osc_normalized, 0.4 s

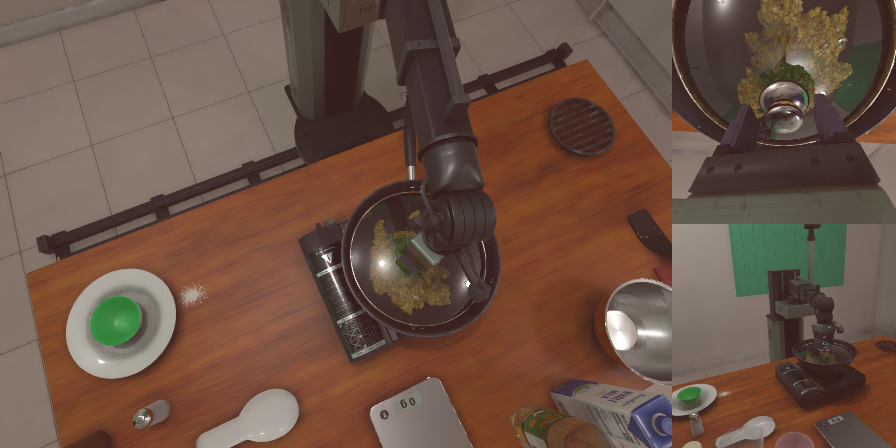R 669 -191 213, 0 0 -100, 28 -96 0, 68. Camera 728 -420 840, -25 15 -96, 41 91 4

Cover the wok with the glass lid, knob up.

[-0.003, -0.004, 0.246, 0.000, 0.000, 0.000, -0.45]
